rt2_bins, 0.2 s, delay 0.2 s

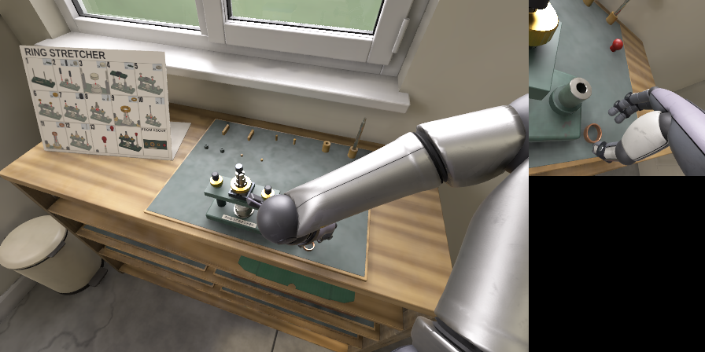R 352 -168 854, 0 0 -100, 35 -94 0, 37, tips 12 14 105, 20 64 106, 5 64 105, -8 34 56. Base. Head -12 49. Camera 127 -18 1337, 65 -14 -75, -21 -98 0

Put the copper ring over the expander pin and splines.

0 128 128 128 128 128 128 138 128 128 128 128 128 128 128 128 128 128 128 128 128 128 128 128 128
